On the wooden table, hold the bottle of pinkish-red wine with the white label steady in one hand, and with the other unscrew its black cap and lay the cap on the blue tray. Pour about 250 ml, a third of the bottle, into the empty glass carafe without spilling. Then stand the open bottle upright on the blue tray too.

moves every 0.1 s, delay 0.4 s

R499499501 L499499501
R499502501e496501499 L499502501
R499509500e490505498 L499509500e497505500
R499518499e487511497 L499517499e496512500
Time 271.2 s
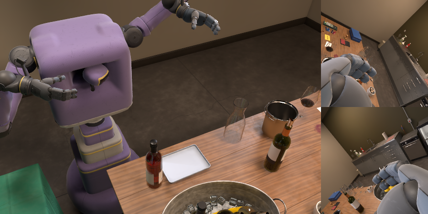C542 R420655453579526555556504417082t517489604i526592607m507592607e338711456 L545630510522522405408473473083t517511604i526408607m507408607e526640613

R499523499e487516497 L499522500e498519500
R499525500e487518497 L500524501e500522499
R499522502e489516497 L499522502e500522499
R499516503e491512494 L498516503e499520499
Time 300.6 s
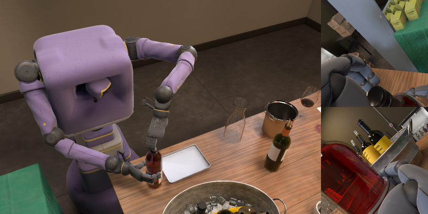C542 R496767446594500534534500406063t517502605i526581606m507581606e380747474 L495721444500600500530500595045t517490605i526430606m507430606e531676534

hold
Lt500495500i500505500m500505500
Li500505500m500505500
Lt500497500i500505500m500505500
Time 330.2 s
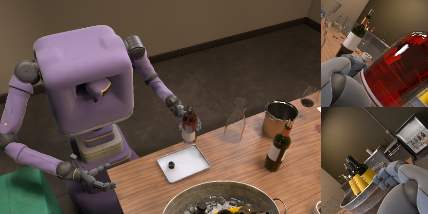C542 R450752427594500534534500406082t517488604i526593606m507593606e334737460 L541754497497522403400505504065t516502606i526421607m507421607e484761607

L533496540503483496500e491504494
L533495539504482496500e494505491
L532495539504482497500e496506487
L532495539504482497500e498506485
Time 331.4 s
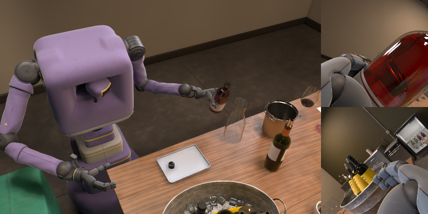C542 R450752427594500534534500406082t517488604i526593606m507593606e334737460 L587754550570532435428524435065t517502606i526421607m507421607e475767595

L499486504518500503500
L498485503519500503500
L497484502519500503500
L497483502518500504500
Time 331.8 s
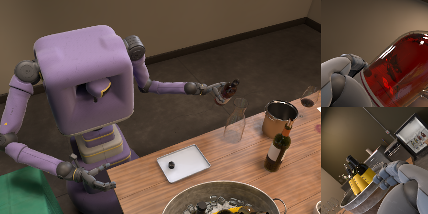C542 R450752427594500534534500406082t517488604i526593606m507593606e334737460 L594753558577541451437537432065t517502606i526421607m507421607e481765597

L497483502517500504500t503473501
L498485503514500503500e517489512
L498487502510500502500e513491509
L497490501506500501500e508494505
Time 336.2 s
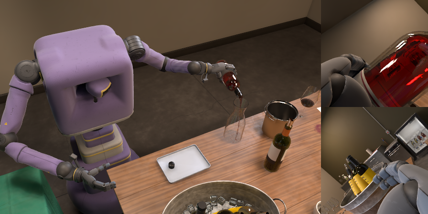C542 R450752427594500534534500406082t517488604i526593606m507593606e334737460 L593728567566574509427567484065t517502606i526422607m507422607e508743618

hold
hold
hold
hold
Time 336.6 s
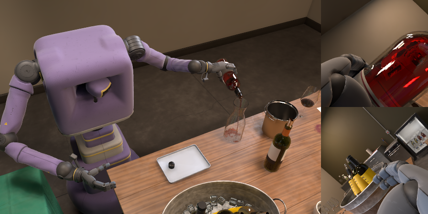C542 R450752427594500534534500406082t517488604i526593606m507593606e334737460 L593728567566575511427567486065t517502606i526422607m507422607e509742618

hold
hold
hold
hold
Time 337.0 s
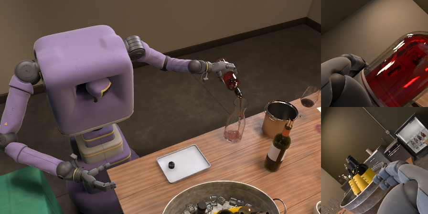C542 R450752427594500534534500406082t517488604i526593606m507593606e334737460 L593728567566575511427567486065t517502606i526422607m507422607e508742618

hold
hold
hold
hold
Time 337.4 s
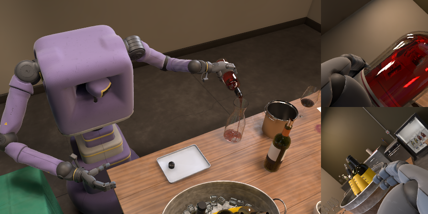C542 R450752427594500534534500406082t517488604i526593606m507593606e334737460 L593728567566575511427567486065t517502606i526422607m507422607e508742618

hold
hold
hold
hold
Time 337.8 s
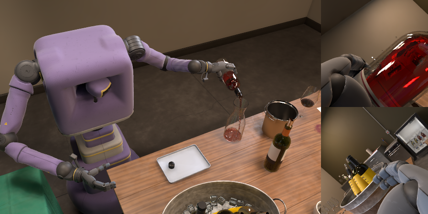C542 R450752427594500534534500406082t517488604i526593606m507593606e334737460 L593728567566575511427567486065t517502606i526422607m507422607e508742618

hold
hold
hold
hold
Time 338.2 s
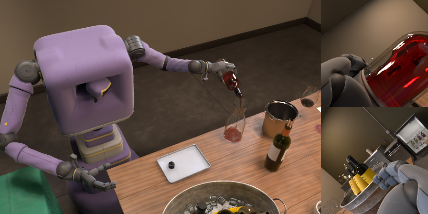C542 R450752427594500534534500406082t517488604i526593606m507593606e334737460 L593728567566575511427567486065t517502606i526422607m507422607e508742618

hold
hold
hold
hold
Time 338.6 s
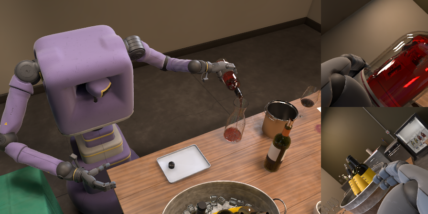C542 R450752427594500534534500406082t517488604i526593606m507593606e334737460 L593728567566575511427567486065t517502606i526422607m507422607e508742618

hold
hold
hold
hold
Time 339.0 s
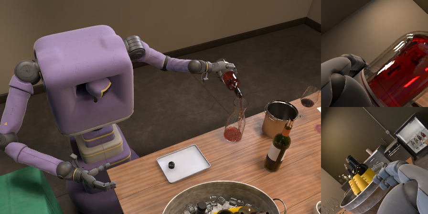C542 R450752427594500534534500406082t517488604i526593606m507593606e334737460 L593728567566575511427567486065t517502606i526422607m507422607e509742618

hold
hold
hold
hold
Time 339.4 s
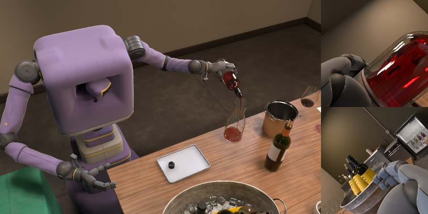C542 R450752427594500534534500406082t517488604i526593606m507593606e334737460 L593728567566575511427567486065t517502606i526422607m507421607e509742618

hold
hold
hold
hold
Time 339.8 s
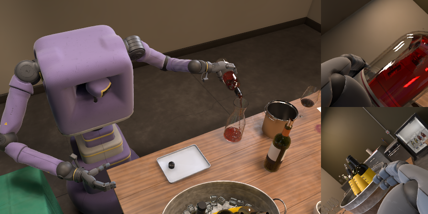C542 R450752427594500534534500406082t517488604i526593606m507593606e334737460 L593728567566575511427567486065t517502606i526422607m507421607e509742618

hold
hold
hold
hold
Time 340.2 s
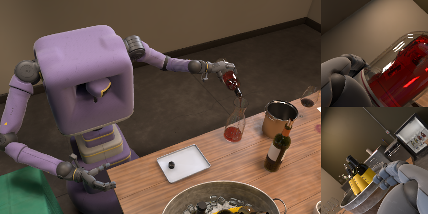C542 R450752427594500534534500406082t517488604i526593606m507593606e334737460 L593728567566575511427567486065t517502606i526422607m507421607e509742618

hold
hold
hold
hold
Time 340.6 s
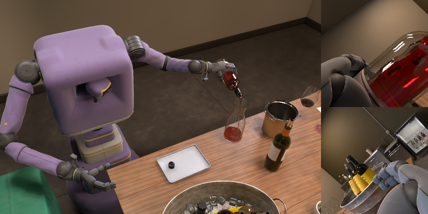C542 R450752427594500534534500406082t517488604i526593606m507593606e334737460 L593728567566575511427567486065t517502606i526421607m507421607e509742618

hold
hold
hold
hold
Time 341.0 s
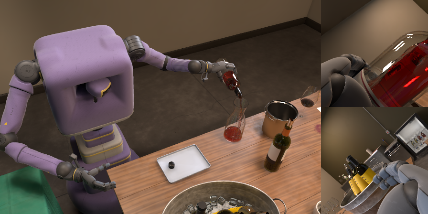C542 R450752427594500534534500406082t517488604i526593606m507593606e334737460 L593728567566575511427567486065t517502606i526421607m507421607e509742618

hold
hold
hold
hold
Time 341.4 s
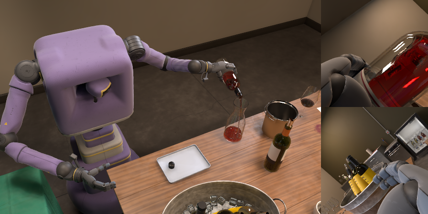C542 R450752427594500534534500406082t517488604i526593606m507593606e334737460 L593728567566575511427567486065t517502606i526421607m507421607e509742618

hold
hold
hold
hold
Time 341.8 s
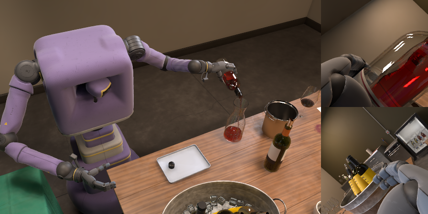C542 R450752427594500534534500406082t517488604i526593606m507593606e334737460 L593728567566575511427567486065t517502606i526421607m507421607e509742618

hold
hold
hold
L498498500498500499500
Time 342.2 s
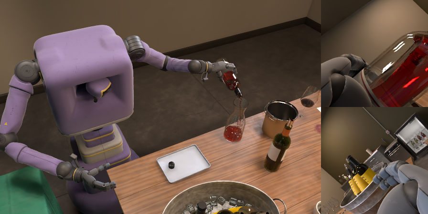C542 R450752427594500534534500406082t517488604i526593606m507593606e334737460 L593728567566575511427567486065t517502606i526421607m507421607e509742618

L498502499495500499500
L498507498492500498500
L498510497489500498500e490511496
L498512496487500497500e488513494
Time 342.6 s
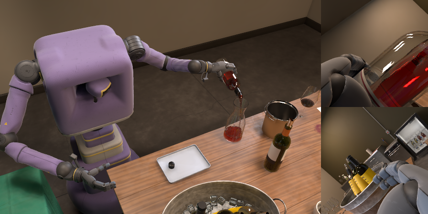C542 R450752427594500534534500406082t517488604i526593606m507593606e334737460 L593728567566574510427567485065t517502606i526421607m507421607e508743618

L498512495486500497500e487514492
L499511495487500498500e487514491
L499510495487500498500e489513490
L499509495488500497500e489512490
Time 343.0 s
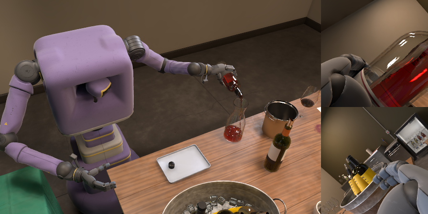C542 R450752427594500534534500406082t517488604i526593606m507593606e334737460 L593733566568573501429566477065t517502606i526421607m507421607e503748616

L499508496489500498500e490511491
L498504497492500498500e493507492
L498501498495500499500e496505495
L498499499
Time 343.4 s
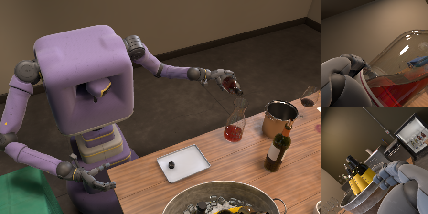C542 R450752427594500534534500406082t517488604i526593606m507593606e334737460 L594739563571570487431563464065t517502606i526421607m507421607e497754612

L498497500499500500500
hold
hold
hold
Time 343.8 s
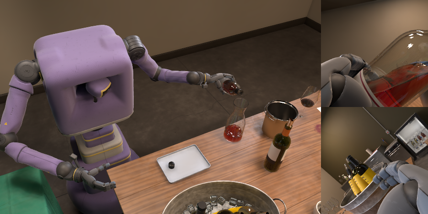C542 R450752427594500534534500406082t517488604i526593606m507593606e334737460 L594742561572566479433560457065t517502606i526421607m507421607e495756609

hold
hold
hold
hold
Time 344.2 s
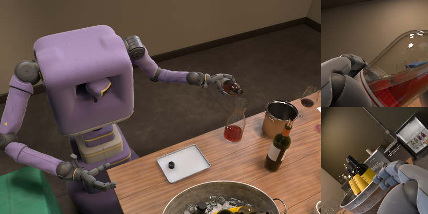C542 R450752427594500534534500406082t517488604i526593606m507593606e334737460 L594743561572566479433560457065t517502606i526421607m507421607e495756609

hold
hold
hold
hold
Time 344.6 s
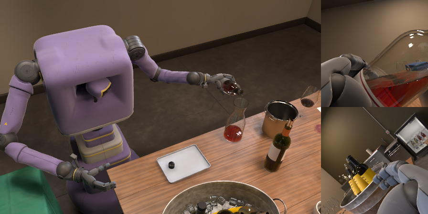C542 R450752427594500534534500406082t517488604i526593606m507593606e334737460 L594743561572566479433560457065t517502606i526421607m507421607e495756609

hold
hold
hold
hold
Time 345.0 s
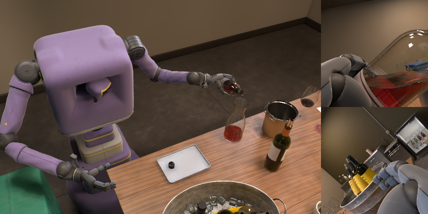C542 R450752427594500534534500406082t517488604i526593606m507593606e334737460 L594743561572566479433560457065t517502606i526421607m507421607e495756609

hold
hold
hold
hold
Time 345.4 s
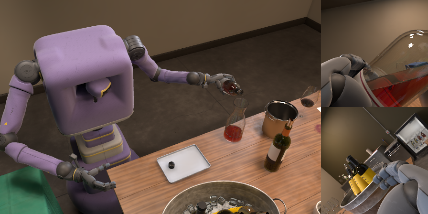C542 R450752427594500534534500406082t517488604i526593606m507593606e334737460 L594743561572566479433560457065t517502606i526421607m507421607e495756609

hold
hold
hold
hold
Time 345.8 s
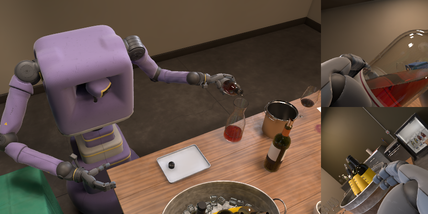C542 R450752427594500534534500406082t517488604i526593606m507593606e334737460 L594743561572566479433560457065t517502606i526421607m507421607e495756609

hold
hold
hold
hold
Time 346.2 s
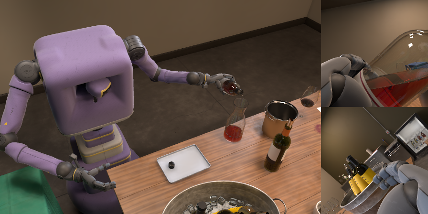C542 R450752427594500534534500406082t517488604i526593606m507593606e334737460 L594743561572566479433560457065t517502606i526421607m507421607e495756609

hold
L498497501499500500500
L498500501496500499500
L498503500491500499500
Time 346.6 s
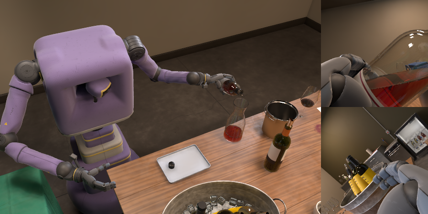C542 R450752427594500534534500406082t517488604i526593606m507593606e334737460 L594743561572566479433560457065t517502606i526421607m507421607e495756609

L497505500488500498500e489508492
L497507500485500497500e486510489
L498509500482500497500e484511486
L498508499481500497500e485511483
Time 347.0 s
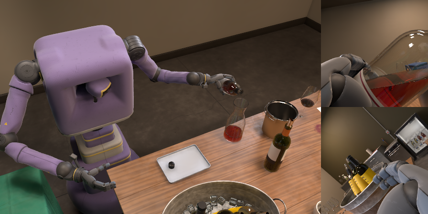C542 R450752427594500534534500406082t517488604i526593606m507593606e334737460 L594744561573564476433558454065t517502606i526421607m507421607e493758608

L498507499482500496500e485510482
L497505497482500497500e487509483
L495504493483502498500e488508484
L490503486485505499500e488506489
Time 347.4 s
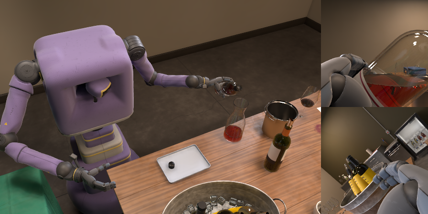C542 R450752427594500534534500406082t517488604i526593606m507593606e334737460 L594748560575553461435548441065t517502606i526421607m507421607e485763602

L484502479487508500500e488503495
L477500469489512501500e490501503
L472500462492515502500e493499508
L470499458493517503500e496498510
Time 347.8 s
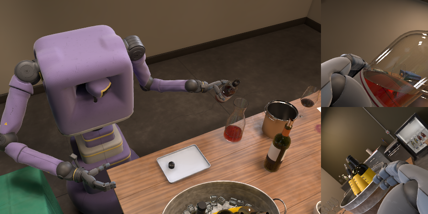C542 R450752427594500534534500406082t517488604i526593606m507593606e334737460 L594752558576538447435533431065t516501606i526421607m507421607e479766596

L470499457493517503500e499497510
L469499457493517503500e503497509
L469499456494518503500t504464499m500520497
L470499456494518503500
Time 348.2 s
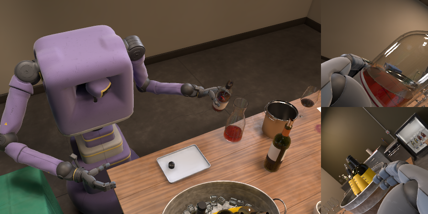C542 R450752427594500534534500406082t517488604i526593606m507593606e334737460 L584753543563530429423522441065t516501606i526420607m507420607e475766598

L470499457493518503500
L470500457493518503500
L470500456493518503500
L471499455494518503500
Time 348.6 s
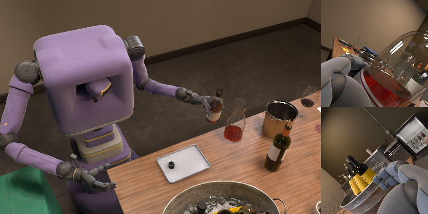C542 R450752427594500534534500406082t517488604i526593606m507593606e334737460 L569754520538523410408512464065t516500606i526420607m507420607e477765600

L471499456494517503500
L471499456493517503500e523497489
L471501457493517503500e525496487
L475504462494515502500
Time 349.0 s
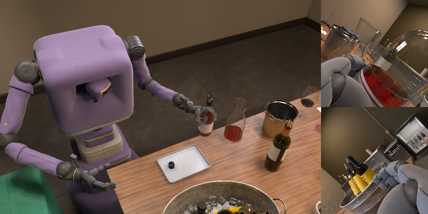C542 R450752427594500534534500406082t517488604i526593606m507593606e334737460 L555756500512514402401505489064t516500606i526420607m507420607e482765599

L480509469496512502500
L486512480497508501500
L492514488498505500500t505465499i500532492
L496513495
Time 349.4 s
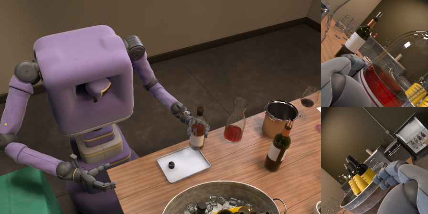C542 R450752427594500534534500406082t517488604i526593606m507593606e334737460 L544757483490505401401501511064t516500606i526420607m507420607e490764593

L499509499500501500500
L499505501
L499501501
L499499501
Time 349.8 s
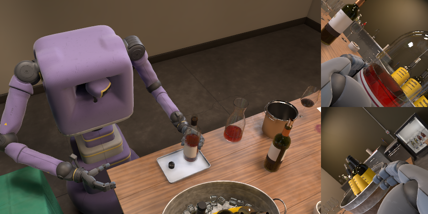C542 R450752427594500534534500406082t517488604i526593606m507593606e334737460 L539764475479500402402500521064t517500606i526420607m507420607e492764589

hold
hold
hold
hold
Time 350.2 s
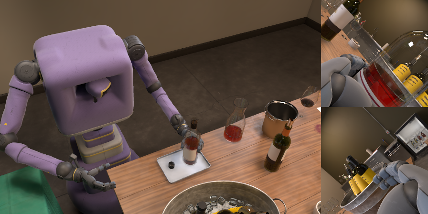C542 R450752427594500534534500406082t517488604i526593606m507593606e334737460 L539766475478500402402500522064t517500606i526420607m507420607e492764589

L499500500t503470500i500528495m500518498
Lt501488502i500512500m500507500
Lt500501500i500499500m500499500
Lt500502500i500497500m500497500
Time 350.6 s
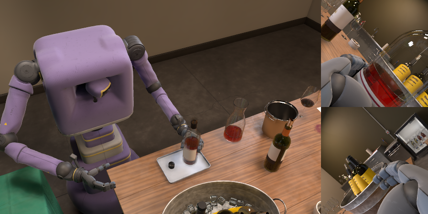C542 R450752427594500534534500406082t517488604i526593606m507593606e334737460 L539766475478500402402500522064t518500606i526420607m507420607e492764589

Lt500503500i500496500m500496500
Lt500506499i500490500m500490500
L500499501t499507498i500489499m500489499
Lt499506498i500493500m500493500
